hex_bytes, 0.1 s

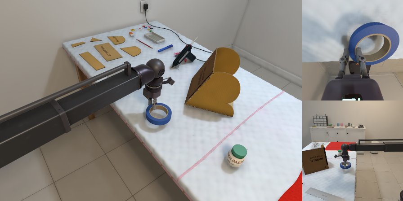R 39 612 628, 0 100 0, 60 0 -80, 15. Camera 671, 4 68 73, 100 -6 0

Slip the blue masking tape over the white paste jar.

8027FF77E800800800FD1
